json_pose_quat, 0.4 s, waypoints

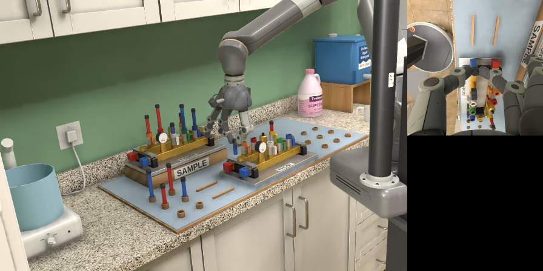R 333 390 1064, 7 4 -100, 91 42 8, 10, tips 0 -17 175, 30 99 175, 0 15 177, -30 95 176. Camera -887 789 1502, 92 -23 -31, -27 -96 -9
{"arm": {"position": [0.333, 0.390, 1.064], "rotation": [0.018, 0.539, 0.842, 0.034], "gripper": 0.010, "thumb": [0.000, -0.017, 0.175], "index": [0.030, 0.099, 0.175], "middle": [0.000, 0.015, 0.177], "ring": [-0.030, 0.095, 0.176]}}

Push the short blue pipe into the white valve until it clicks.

{"arm": {"position": [0.380, 0.300, 1.082], "rotation": [0.022, 0.538, 0.842, 0.033], "gripper": 0.000, "thumb": [0.000, -0.001, 0.168], "index": [0.030, 0.096, 0.176], "middle": [0.000, -0.012, 0.164], "ring": [-0.030, 0.095, 0.177]}}
